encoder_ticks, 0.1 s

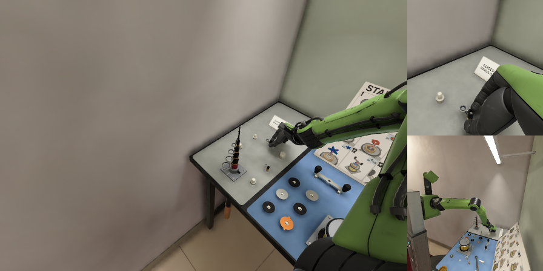R joints -54 108 91 -18 162, 489 -557 27, 33 26 -91, 63 -78 0, 7, tips 15 31 125, 16 62 126, 6 43 74, -10 40 66. Torso joints 647. Base. Head -27 44. Camera 123 -66 608, 64 -32 -70, -46 -89 -2
1437,3282,3081,1849,3897,7,15,31,125,16,62,126,6,43,74,-10,40,66,647,0,0,2048,1736,2548

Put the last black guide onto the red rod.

1419,3303,3081,1834,3939,1,15,35,125,17,56,126,6,44,73,-10,40,67,647,0,0,2048,1736,2547
